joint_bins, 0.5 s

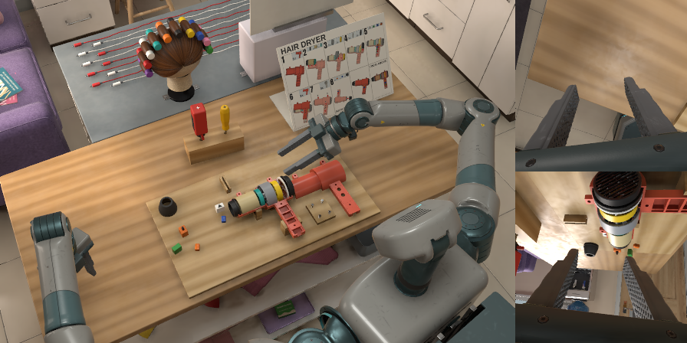R joints 76 59 -76 119 -87 43 -11, 603 -134 182, 32 72 -61, -91 41 0, 62. L joints 95 63 -87 83 -89 99 -140, 617 526 181, 0 0 -100, 35 -94 0, 63. Torso joints 653. Base. Camera -149 546 1502, 47 -36 -80, -61 -80 0

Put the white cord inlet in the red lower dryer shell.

155 80 113 128 74 195 250 115 128 128 128 128 128 127 128 125 129 128 128 128
